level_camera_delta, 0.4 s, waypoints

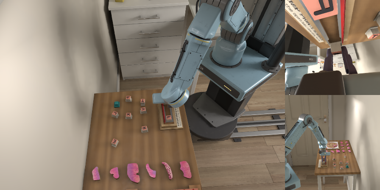R 90 745 547, -2 86 51, -100 1 -4, 21. Base. Camera 809, -3 79 61, 100 4 0

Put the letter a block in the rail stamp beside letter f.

R500510500500500500479 B500500500
